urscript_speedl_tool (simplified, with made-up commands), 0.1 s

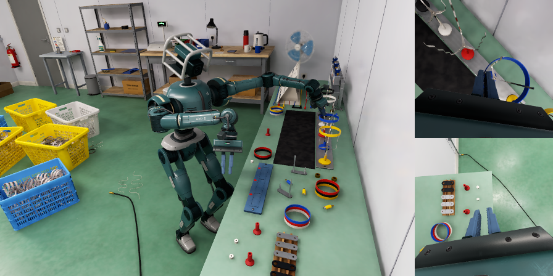R 39 613 867, -10 87 -49, -99 -2 16, 15. L 649 673 1491, 47 87 15, 27 2 -96, 4. Base. Camera 887, -3 47 88, 100 6 0

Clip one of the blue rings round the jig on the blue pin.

right: speedl(in_tool([0.000, 0.000, 0.000, 0.00, 0.00, 0.00]), a=5)
right: rq_move(220)
left: speedl(in_tool([-0.005, 0.000, -0.005, 0.00, 0.00, 0.00]), a=5)
left: rq_move(255)
set_base([0.000, 0.000, 0.00])
